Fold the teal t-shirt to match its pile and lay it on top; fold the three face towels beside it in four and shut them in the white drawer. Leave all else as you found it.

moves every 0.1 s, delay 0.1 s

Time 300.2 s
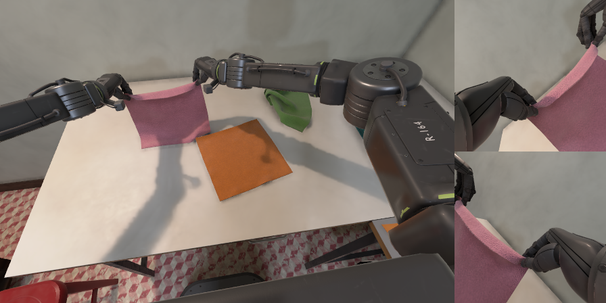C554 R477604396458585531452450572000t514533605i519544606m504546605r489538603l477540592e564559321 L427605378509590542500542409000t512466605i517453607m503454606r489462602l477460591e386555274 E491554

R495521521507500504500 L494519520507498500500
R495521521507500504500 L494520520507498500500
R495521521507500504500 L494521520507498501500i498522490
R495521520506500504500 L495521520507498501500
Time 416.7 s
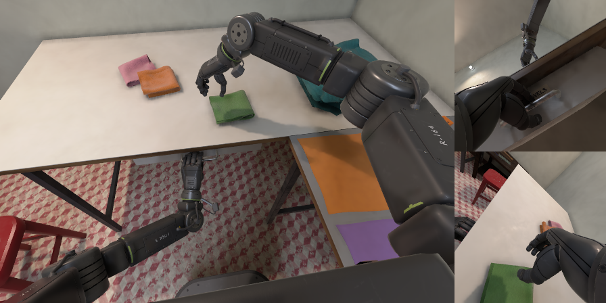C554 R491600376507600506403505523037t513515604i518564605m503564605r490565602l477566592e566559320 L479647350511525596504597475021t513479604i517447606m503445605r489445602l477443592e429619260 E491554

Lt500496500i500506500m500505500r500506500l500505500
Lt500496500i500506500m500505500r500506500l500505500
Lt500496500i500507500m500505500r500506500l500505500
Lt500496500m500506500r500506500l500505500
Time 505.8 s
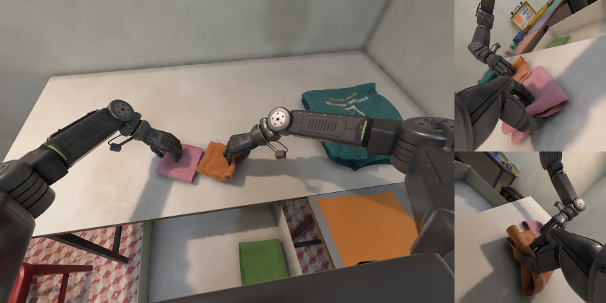C554 R507642343479598497403478489000t518535603i520550607m503545604r489541602l477542592e592575307 L454644348514599500404514524033t512485605i517439606m503440606r490442602l477438592e409583288 E491554

Lt500495500i500507500m500505500r500505500l500505500
Lt500494500i500508499m500505500r500506500l500505500
Lt500494500i500510499m500506500r500506500l500505500
Lt500494500i500504499m500506500r500506500l500506500
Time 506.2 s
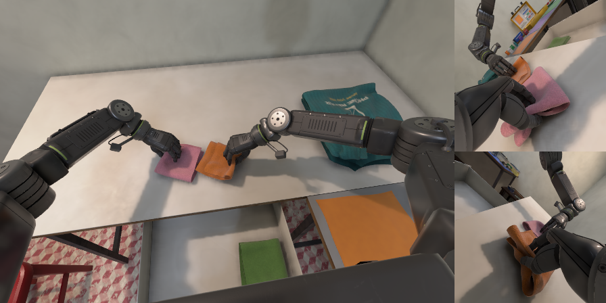C554 R507642343479598497403478489000t518535603i520550607m503545604r489541602l477542592e591576307 L454644348515599500404514524023t513480605i517444606m503445606r490448603l477444592e409583288 E491554

Lt500493500i500503499m500506500r500506499l500506500
Lt500493500m500506500r500506499l500506500
Lt500492499m500502499r500506499l500506500
Lt500491499r500506500l500506500
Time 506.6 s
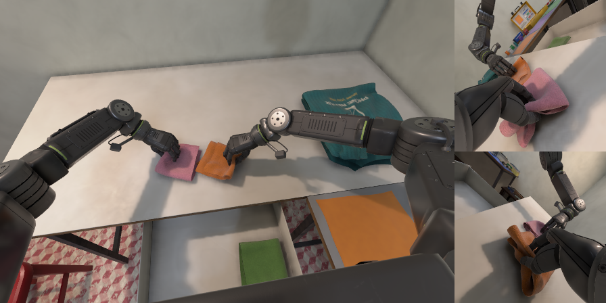C554 R507642343479598497403478489000t518535603i520550607m503545604r489541602l477542592e591576307 L454644348515599500404514524014t512475606i517446606m503450606r489455602l477451592e409583288 E491554

L498502499t500490499r500506500l500506500
L498502499t501488496i500506498m500505498r501499499l500499500
Lt503477491i500513496m500509498r501499499l500498500
L499503499t505467483i499519493m501512496
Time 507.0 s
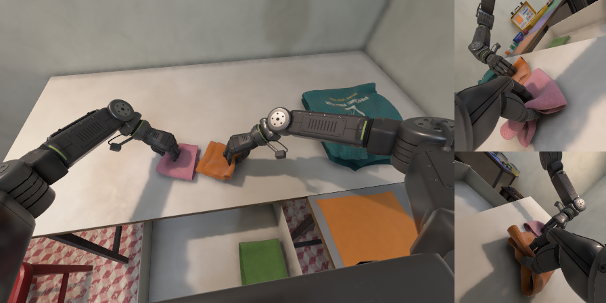C554 R507642343479598497403478489000t518535603i520550607m503545604r489541602l477542592e591576307 L454644348514599500404514524011t512471606i517447606m503449605r489458603l477457592e409583288 E491554

Li499518493r501504498
hold
Lt505470484m500511495
L498502498500500500500
L498503498499500499500
L498503499499500498500
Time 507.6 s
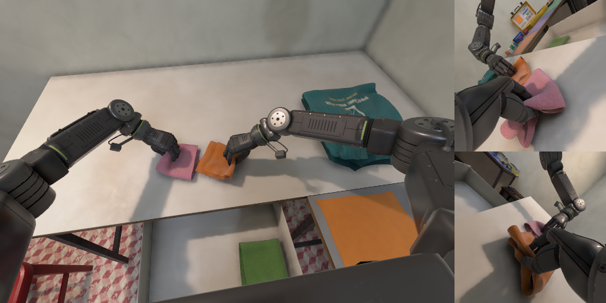C554 R507642343479598497403478489000t518535603i520550607m503545604r489541602l477542592e591576307 L454644348515599500404514524005t512468604i517449605m503451606r490457602l477455592e409583288 E491554

hold
L498502499499499498500
L498502499499499498500
L498503499499499497500
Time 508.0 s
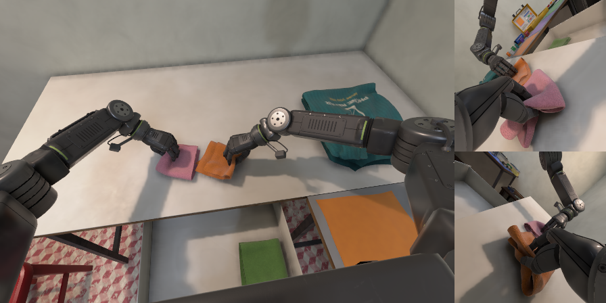C554 R507642343479598497403478489000t518535603i520550607m503545604r489541602l477542592e591576307 L454644348517599500404517524005t512468604i517449605m503451606r490457602l477455592e410583288 E491554

L498503499499500497500
L499502499499500497500
L499502499499500496500
L499502499499500496500
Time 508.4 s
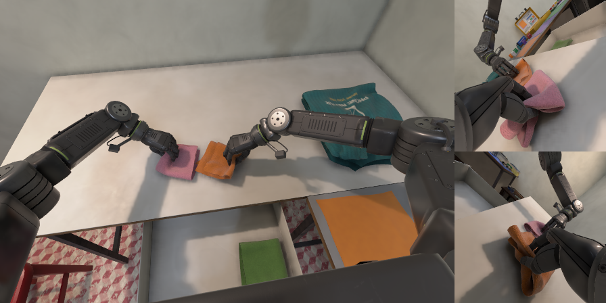C554 R507642343479598497403478489000t518535603i520550607m503545604r489541602l477542592e591576307 L454644348521598498405521523005t512468604i517449605m502451606r490457602l477455592e411584288 E491554

L499502499499500496500
L499503499499500497500
L499503499499500497500
hold
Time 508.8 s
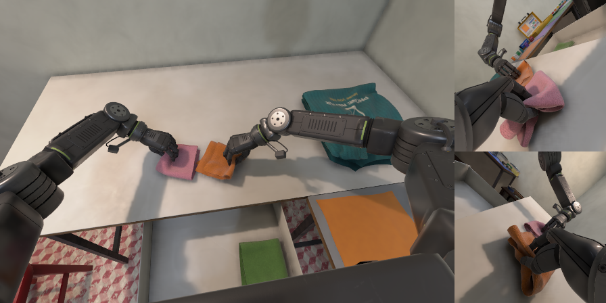C554 R507642343479598497403478489000t518535603i520550607m503545604r489541602l477542592e592576307 L454644348526597497406525523005t512467604i517449605m502451606r490457602l477455592e412585288 E491554

hold
L500502498
hold
hold
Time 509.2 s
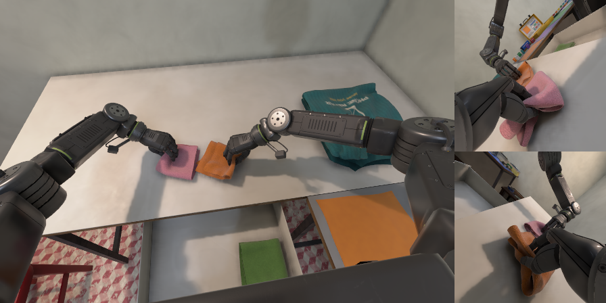C554 R507642343479598497403478489000t518535603i520550607m503545604r489541602l477542592e592576307 L454644348527596497407527523005t512467604i517449605m502451606r490457602l477455592e413585289 E491554

hold
R500497499500501500500 L500499499500499501500
R499494500501503500500 L500495498
R498489500501505499500 L501489498500499502500e492489501
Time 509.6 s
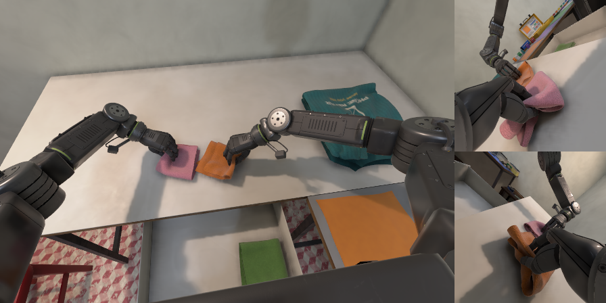C554 R507641343479598497403478489000t518535603i520550607m503545604r489541602l477542592e592575307 L454644348527596497406527523005t512467604i517449605m502451606r490457602l477455592e412585288 E491554

R498486499500506499500 L501483498501500503500e489484501
R497484499500507499500 L501480498501500503500e488481502
R497483499500507500500 L501479498e489483501
R497483499501508500500e503485503 L501478498500500502500
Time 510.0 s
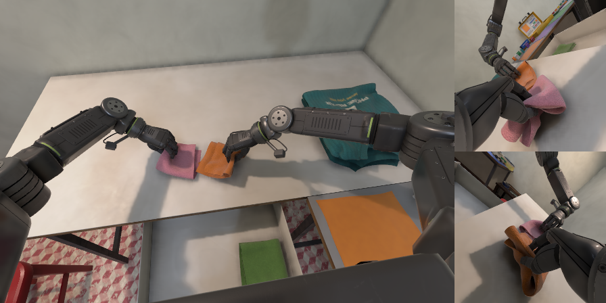C554 R506637343480598499402480496000t518535603i520550607m503546604r489541602l477542592e593572306 L454639348524597498406524523004t512466604i517449605m502451606r490457602l477455592e408581288 E491554

R497483498500507500500e503483503 L501479498500499502500
R498485498500506500500 L501482498500500502500
R498488499500505500500 L500486498500500502500
L500491498
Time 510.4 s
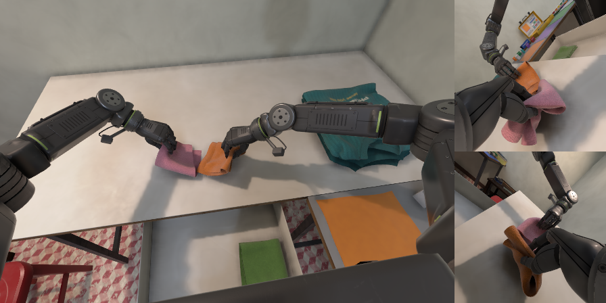C554 R505632343480598501402480504000t518535603i520550607m503546604r489541602l477542592e595566307 L454633347521598498405521523004t512466604i517449605m502451606r490457602l477455592e405576287 E491554

hold
Rr500499500
hold
R500499498
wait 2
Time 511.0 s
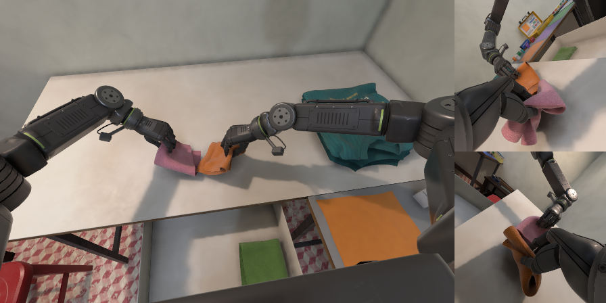C554 R505631343480598501402480506000t518535603i520550607m503546605r489540602l477542592e595565307 L454631347521598498405521523004t512466604i517449605m502451606r490457602l477455592e404575287 E491554

R500496499 L501496498501499500500
R500492500500500499500 L501492497501499501500
R499487500500499498500 L500486495501498502500
R499483499500498496500 L500482494501497503500
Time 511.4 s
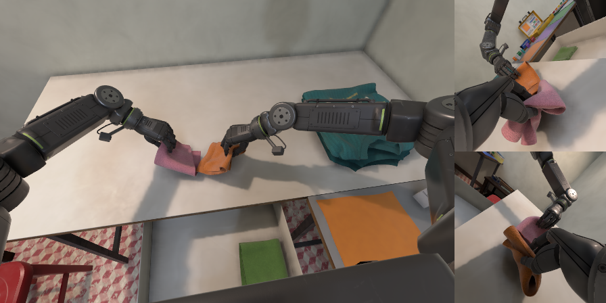C554 R505630343480598501402480506000t518535603i520550607m503546605r489540602l477542592e596564307 L455630347520598499405520522004t512466604i517449605m502451606r490457602l477455592e403575287 E491554

R498480499500498496500 L500480493501497503500
R499480499500498496500 L500479494501497504500
R499483499 L500481495
R499486499500499498500 L500486495500498502500
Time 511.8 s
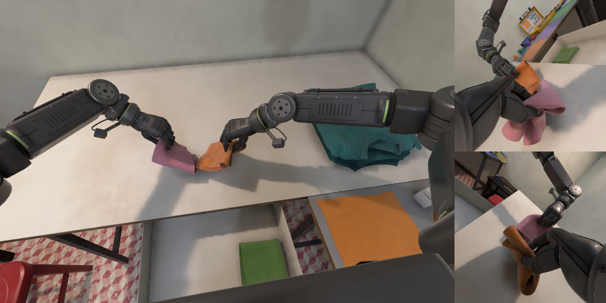C554 R505624343484599501401484504000t518535603i520550607m503546605r489540602l477542592e595560308 L455624345517599501403516519004t512467604i517449605m502451606r490457602l477455592e399571285 E491554

L500491497500499501500
R500495499
R500498499
hold
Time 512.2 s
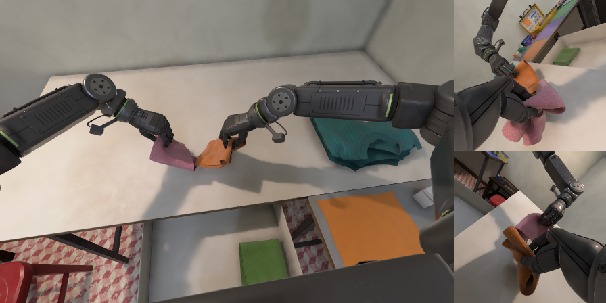C554 R504621343486599501401486503000t518535603i520550607m503546605r489540602l477542592e595558309 L454621345515599501403514518004t512467604i517449605m502451606r490457602l477455592e397569284 E491554

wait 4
R499500498
hold
hold
R500499499
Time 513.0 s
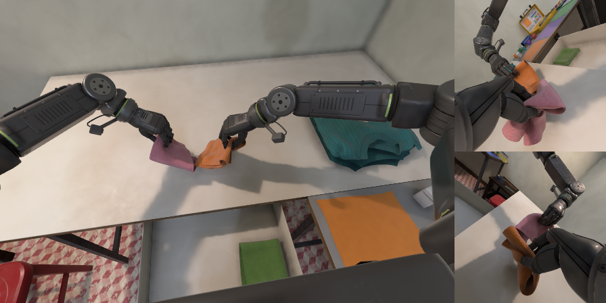C554 R504621343486599501401486503000t518535603i520550607m503546605r489540602l477542592e595558309 L454621345515599501403514518004t512467604i517449605m502451606r490457602l477455592e397569284 E491554

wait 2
B496500500
B485500500
B471500500
B458500499
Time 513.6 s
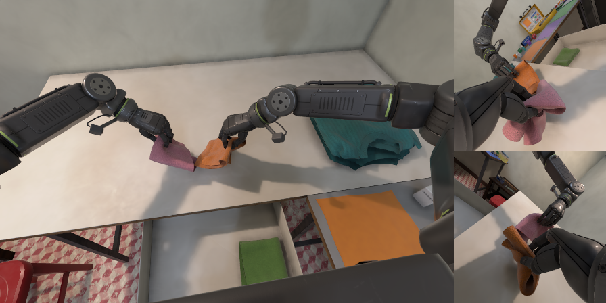C554 R504621342486599500401486503000t518535603i520550607m503546604r489540602l477542592e595558307 L454621344515599500403514518004t512467604i517449605m502451606r490457602l477455592e397569282 E491554

B448500499
B443499500
B445499500
B451500499
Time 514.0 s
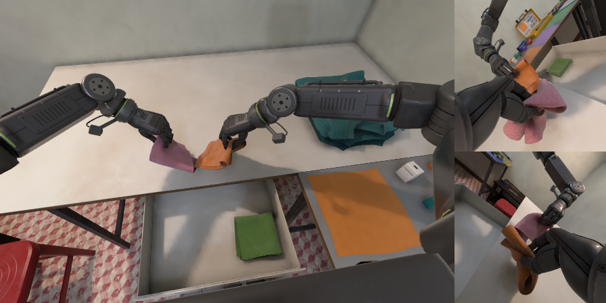C554 R504620342486599501401486503000t518535603i520550607m503546605r489540602l477542592e595558309 L454620344515599501403514518004t512467604i517449605m502451606r490457602l477455592e397569284 E491554

B460500499
B473500500
B489500500
hold
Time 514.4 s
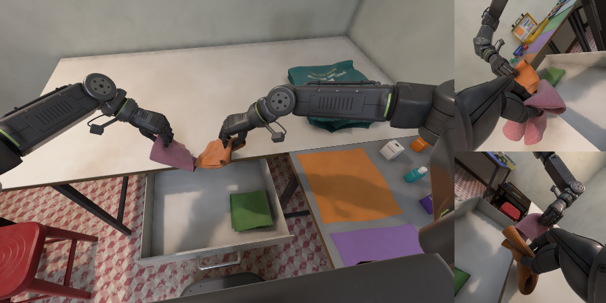C554 R504620344486599501401486503000t518535603i520550607m503546605r489540602l477542592e594558311 L454620346515599501403514518004t512467604i517449605m502451606r490457602l477455592e397570286 E491554

hold
hold
hold
hold
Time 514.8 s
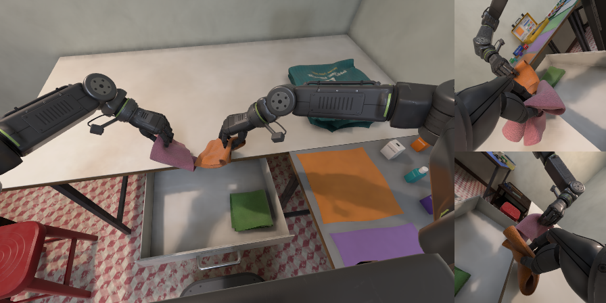C554 R504621343486599500401486503000t518535603i520550607m503546605r489540602l477542592e595558308 L454621344515599500403514518004t512467604i517449605m502451606r490457602l477455592e398569283 E491554

hold
hold
hold
hold
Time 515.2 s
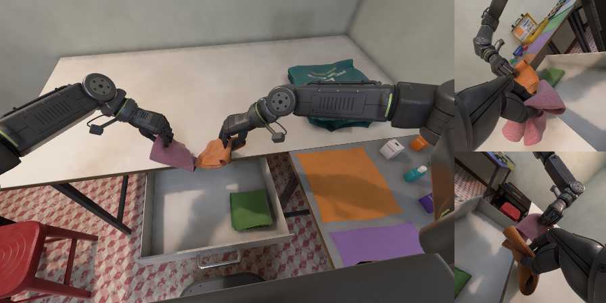C554 R504620343486599501401486503000t518535603i520550607m503546605r489540602l477542592e595558309 L454621345515599501403514518004t512467604i517449605m502451606r490457602l477455592e397569284 E491554

hold
hold
hold
hold
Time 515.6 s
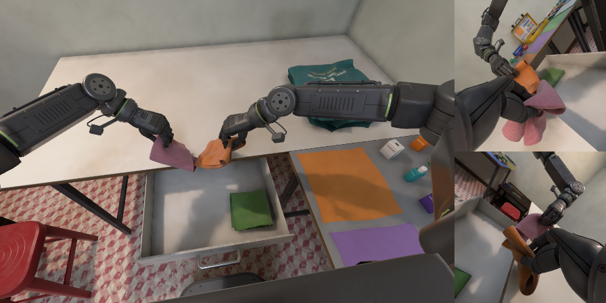C554 R504620343486599501401486503000t518535603i520550607m503546605r489540602l477542592e595558309 L454621345515599501403514518004t512467604i517449605m502451606r490457602l477455592e397569284 E491554

hold
R499500496500499499500 L499499493500498501500
R497500493500498499500 L498499486500496501500
R495500488500496498500 L496500477500494502500
R494500484500495497500 L494501470501492503500
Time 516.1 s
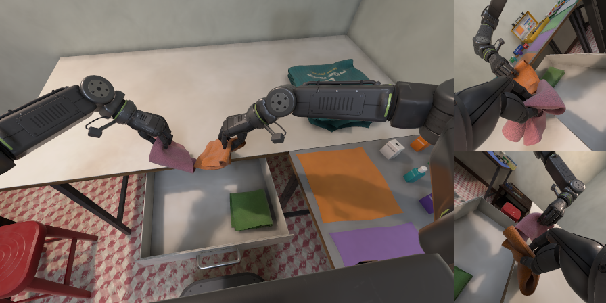C554 R503621342486599501401486502000t518535603i520550607m503546604r489540602l477542592e594558309 L454621342514599501402513515004t512467604i517449605m502451606r490457602l477455592e396569282 E491554

R493501482500494497500 L493501465501491503500
R493502481500493497500 L493502464500491503500
R493503481500493497500 L495503463500491503500
R493505481500493497500 L497505464500491503500e481493472
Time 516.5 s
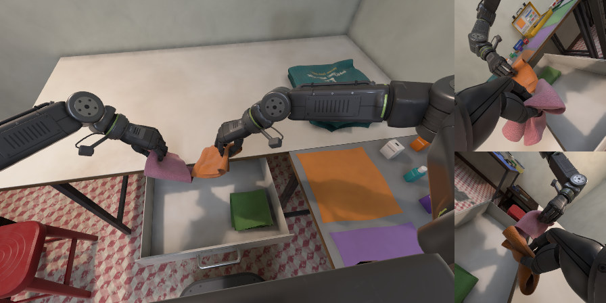C554 R501621336490599500401490495000t518535603i520550607m503545604r489540602l477542592e593557310 L451621331510599503401509505004t512467604i517449605m502451606r490457602l477455592e387568273 E491554

R494509481500493497500 L498509465499491503500e484494475
R496514481501493496500 L499513467499492503500e488496479
R497520482501494497500 L500519470498494502500
R498524484501495497500 L501524475498495502500
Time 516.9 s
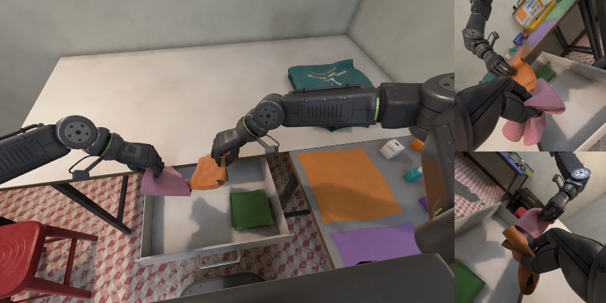C554 R500625330494600499401494487000t518535603i520550607m503545604r489540602l477542592e591558312 L450625320506600504400506495004t511467604i517450605m502451606r490457602l477455592e381566264 E491554

R499529487500496498500e490510504 L501529481499496502500
R500532491e490514503 L501532487499497502500
R500533495500498499500l500499500 L501534492
R500534497 L501535496
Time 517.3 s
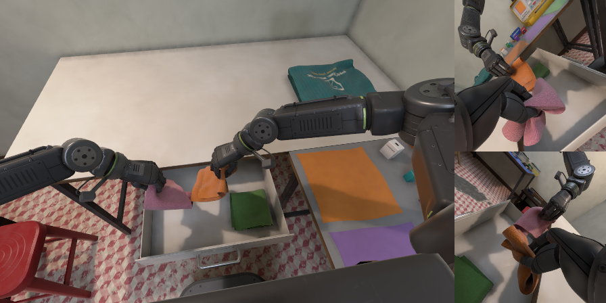C554 R499635326496600499402496482000t518535603i520550607m503545604r489540602l477542592e588561313 L451635314503600502400504491004t511467604i517450605m502451606r490457602l477455592e380568260 E491554

R500535499 L500535498
R500534499 L500534499
R501529499 L500529499
R501522499 L501522499
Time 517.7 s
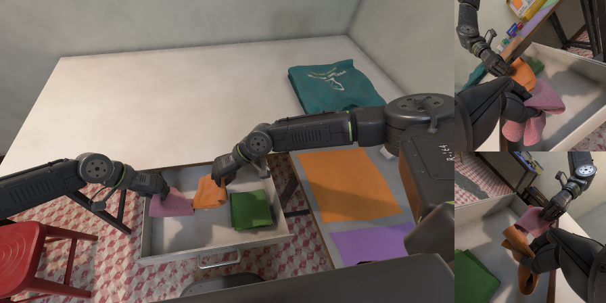C554 R499647326497600499402497482000t518535603i520550607m503545604r489540602l477542592e585568313 L450647313503600502401503490004t511467604i517450605m502451606r490457602l477455592e382573261 E491554

R501513498 L501513499
hold
R500502499
hold
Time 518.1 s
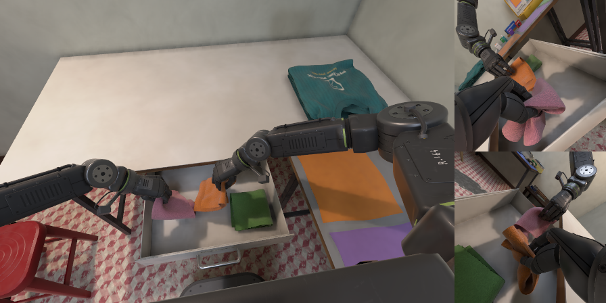C554 R499652326497600499402497481000t518535603i520550607m503545604r489540602l477542592e584572312 L451652313503600502401503491004t511467604i517450605m502451606r490457602l477455592e383576262 E491554

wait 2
R501499499
hold
R501498500
hold
R501499500
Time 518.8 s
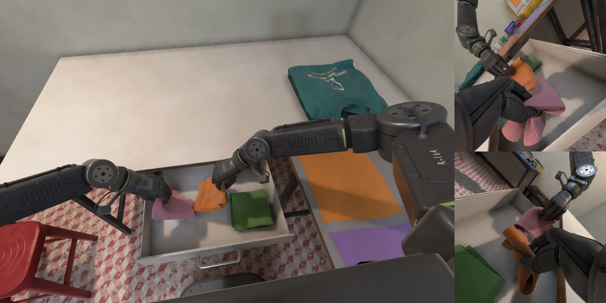C554 R499652326497600499402497482000t518535603i520550607m503545604r489540602l477542592e584572312 L451652313503600502401503491004t511467604i517450605m502451606r490457602l477455592e383576262 E491554

hold
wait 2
R500499502 L500499502
R499500505 L499500506
R499502510 L499502511
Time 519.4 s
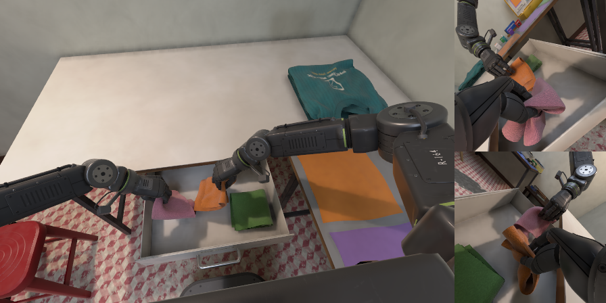C554 R499652327497600499402497482000t518535603i520550607m503545604r489540602l477542592e584572312 L451652314503600502401503491004t511467604i517450605m502451606r490457602l477455592e383576262 E491554

R499505512e492505502 L499505514
R499509509e494507500 L499509510
R500514502e494509499 L500514503
R501517496e496511498 L501517496
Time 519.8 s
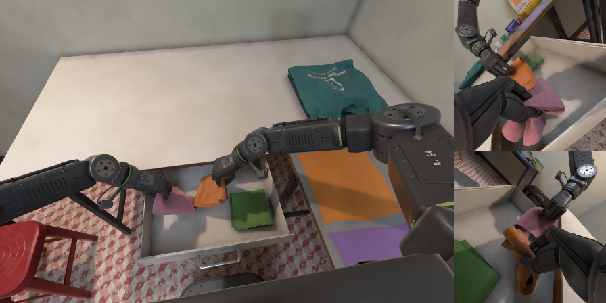C554 R499653330497600499402497482000t518535603i520550607m503545604r489540602l477542592e582574312 L450653318503600502401503490004t511467604i517450605m502451606r490457602l477455592e385578264 E491554

R501518493e497511497 L501518493e504506501
R501518492500500501500e497511497 L501517491
R502517491e499511496 L501517490
R502516489500500502500 L501517489500500499500
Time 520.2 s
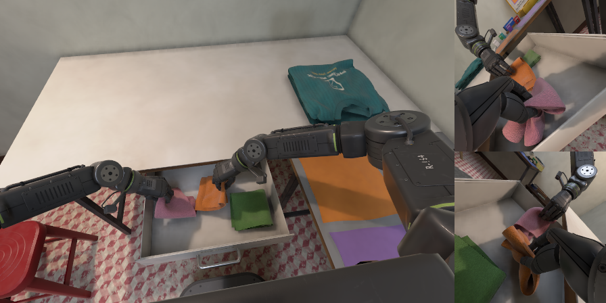C554 R499659329496600499402496482000t518535603i520550607m503545604r489540602l477542592e581577312 L450659316503600502401503491004t511467604i517450605m502451606r490457602l477455592e387580264 E491554

R503515488500500502500 L501516488
R503515487500500503500 L501515487
R503514487500500503500 L501514486500500499500
R503512488 L501512487
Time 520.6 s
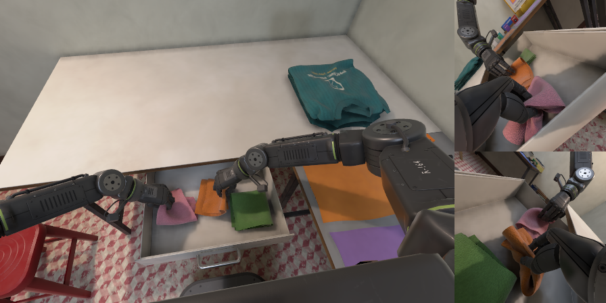C554 R499665325494600499402494482000t518535603i520550607m503545604r489540602l477542592e582581310 L450665313504600502401504491004t511467604i517450605m502451606r490457602l477455592e387583263 E491554

R503509490500500502500 L501509490
hold
hold
L500500498
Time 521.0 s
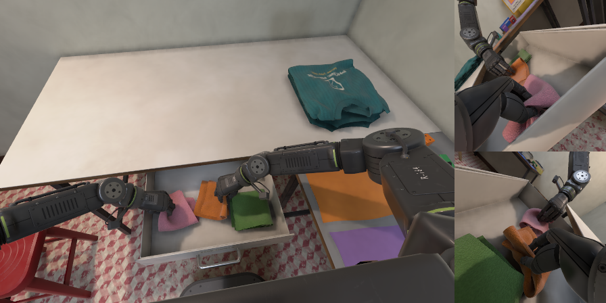C554 R500668322491600499402491482000t518535603i520550607m503545604r489540602l477542592e583584308 L451668309505600502401505491004t511467604i517450605m502451606r490457602l477455592e387584261 E491554

hold
hold
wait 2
R500496499499500500500r500501500l500501500 L502496500
R499492499t497516492i497488495m501500499r500507501l498506501 L503492500500499501500t504482491i500509496m501504497r500497500l499495500
